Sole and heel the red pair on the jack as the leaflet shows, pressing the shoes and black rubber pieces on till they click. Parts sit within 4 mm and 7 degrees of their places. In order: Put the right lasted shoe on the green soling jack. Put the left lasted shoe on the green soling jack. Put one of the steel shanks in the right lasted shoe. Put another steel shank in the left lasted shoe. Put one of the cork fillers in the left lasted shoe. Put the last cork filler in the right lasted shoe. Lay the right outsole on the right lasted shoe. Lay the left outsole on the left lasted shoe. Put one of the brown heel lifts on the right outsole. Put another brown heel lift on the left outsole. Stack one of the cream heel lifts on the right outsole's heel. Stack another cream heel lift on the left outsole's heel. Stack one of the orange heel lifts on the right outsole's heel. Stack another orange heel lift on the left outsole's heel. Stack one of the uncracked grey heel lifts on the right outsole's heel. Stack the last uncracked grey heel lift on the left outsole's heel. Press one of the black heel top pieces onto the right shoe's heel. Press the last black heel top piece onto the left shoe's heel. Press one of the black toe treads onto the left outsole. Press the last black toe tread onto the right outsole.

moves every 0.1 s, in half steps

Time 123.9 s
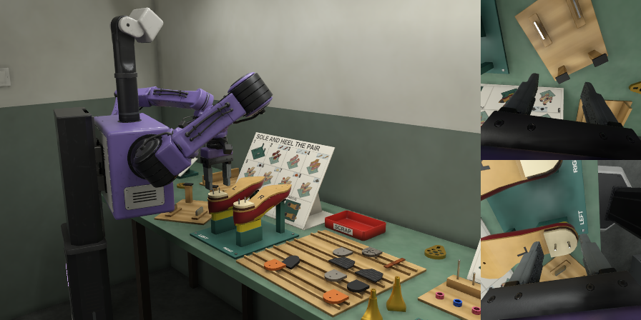C513 R480612630500600500419500442059e506531554 L463606698500600500448500586068e388550734

R572470392500542500500e486504362
R579488380500548500500e482518354
R583498375498550500500e475530351
R581500372498550500500e468542355
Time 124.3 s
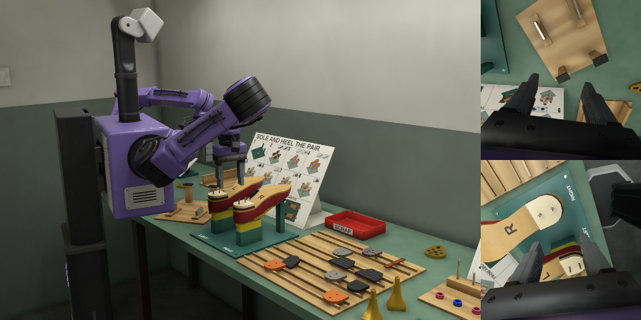C513 R492608613500600501407500462059e504533532 L464606697500600500448500586068e388550734

R583502373498550500500e460552360
R583504373498550500500e455564368
R583508373498550500500
R581516374498552500500
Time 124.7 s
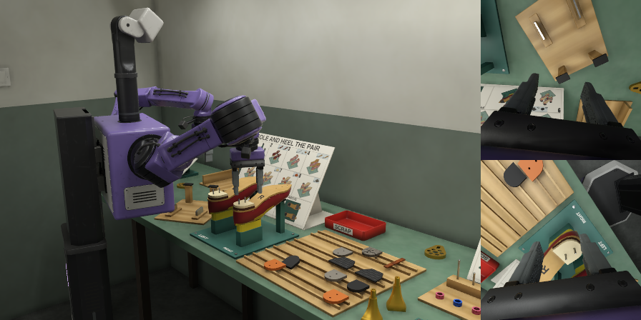C513 R505608594500600501401500488059e497542510 L463606697500600500448500586068e388550734

R581524374498552500500
R581532376498550500500
R581540376498548500500
R581548378498548500500
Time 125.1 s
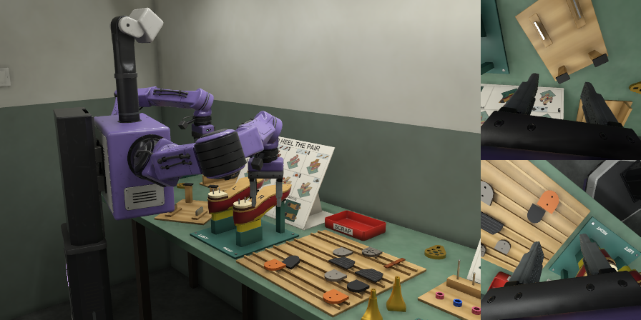C513 R518612574500600501401500515059e489558495 L463606697500600500448500586068e388550734

R579552378498548500500
R579554380496548500500
R579554378496548500500
R579554378496550500500
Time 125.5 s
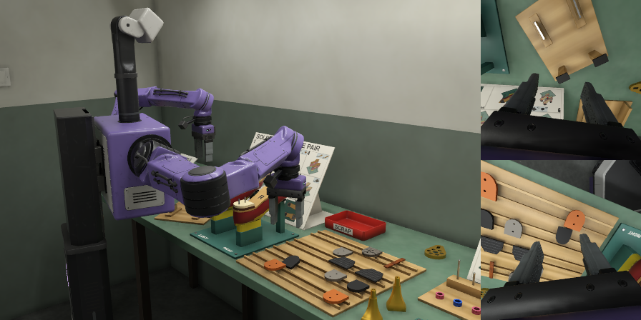C513 R530620556500600501408499540059e481575488 L463606697500600500448500586068e388550734

R579556378498550500500
R577558380498552500500
R577562380498554500500
R574568384498550500500
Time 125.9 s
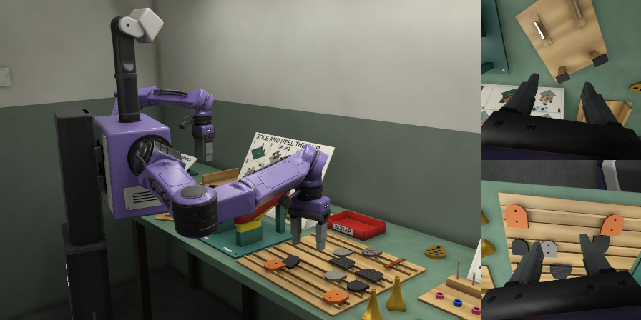C513 R543628538500600501422499563059e476583487 L463606697500600500448500586068e388550734

R572574390498542500500
R563572403498534500500
R551564420496526500500
R533544447496518498500
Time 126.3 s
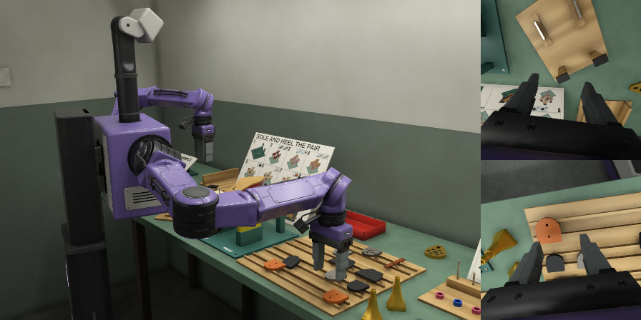C513 R553639523499600501437498578059e477583487 L464606697500600500448500586068e388550734

R519524469
hold
hold
R500500498500500500500
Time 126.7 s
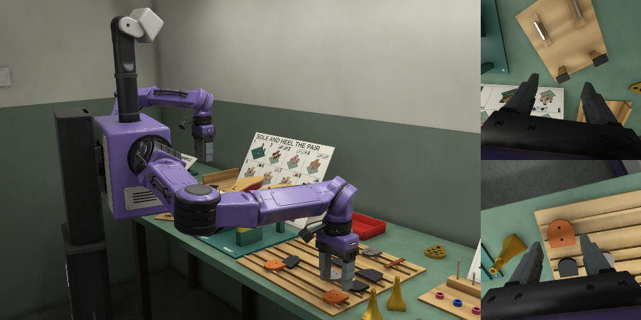C513 R555642519500600500440500580059e477582487 L463606697500600500448500586068e388550734

hold
hold
R500518502
R500538504
R500552504
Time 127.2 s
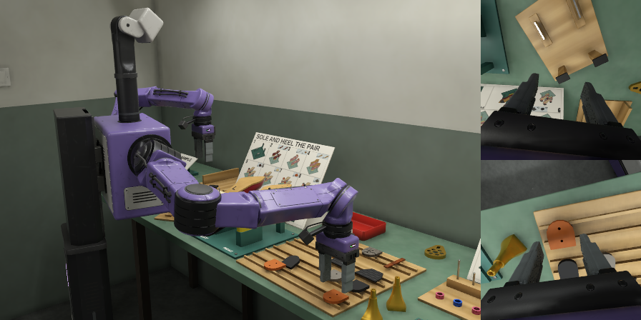C513 R555644519500600500440500580059e478582487 L463606697500600500448500586068e388550734

R500550502
R500536500
hold
hold
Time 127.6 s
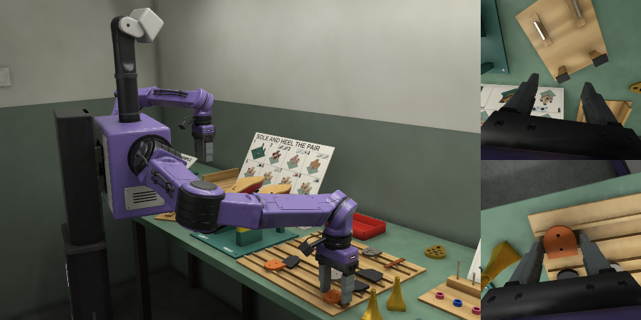C513 R555651519500600500440500580059e479580488 L464606697500600500448500586068e388550734

hold
hold
R500500500500500500486
hold
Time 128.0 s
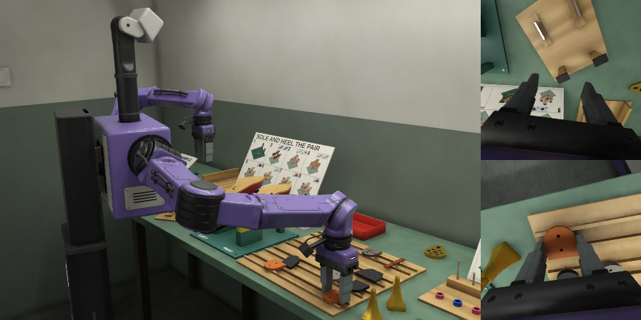C513 R555651519500600500440500580048e479580487 L464606697500600500448500586068e388550734

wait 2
R500494500500500500496
R500470500
R497440506
R486410523
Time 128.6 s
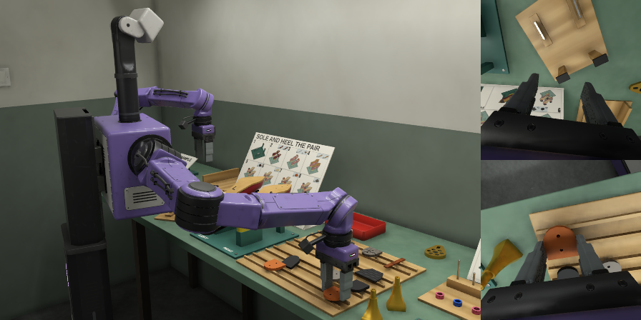C513 R555648519500600500440500580048e478581487 L464606697500600500448500586068e388550734

R470396548500498500500
R453402576
R439416599
R428432614
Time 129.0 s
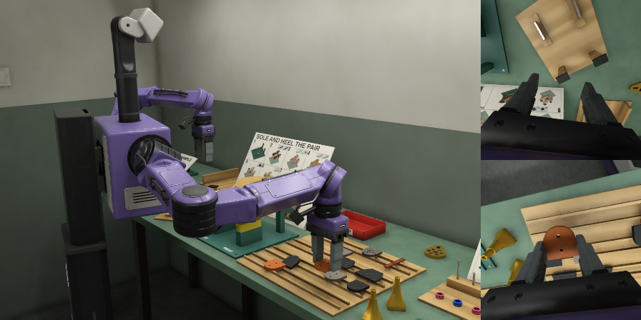C513 R549633529501600500440500580048e476583487 L463606697500600500448500586068e388550734

R423440622
R421446626500498502500
R421450628
R421450628
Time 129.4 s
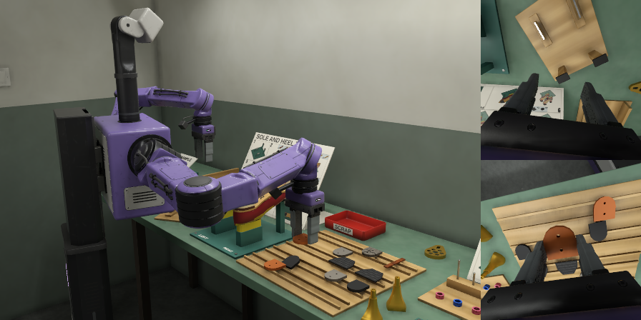C513 R538624548501600500439501579048e480577488 L463606697500600500448500586068e388550734

R419450628
R419450628502498502500
R419450628
R419452628
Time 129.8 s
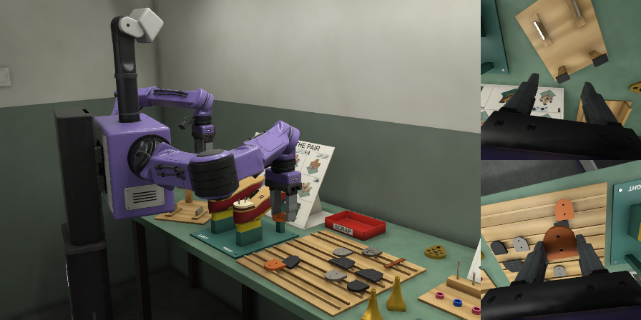C513 R526616567501600500439501579048e487563493 L463606697500600500448500586068e388550734

R419456628
R417464629
R416472631502498502500
R416482633e542400618
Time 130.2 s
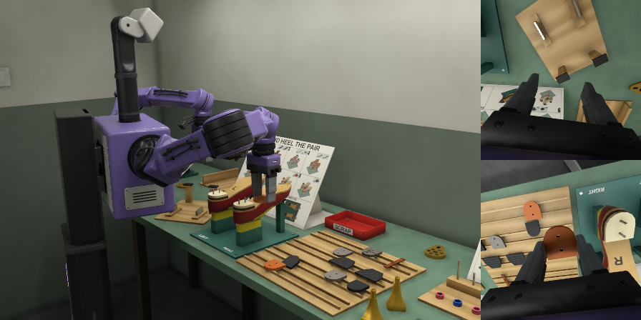C513 R514609587500600499438501579048e495544506 L463606697500600500448500586068e388550734

R418492632e539416626
R430516610e535444611
R447534582e531470589
R468536547
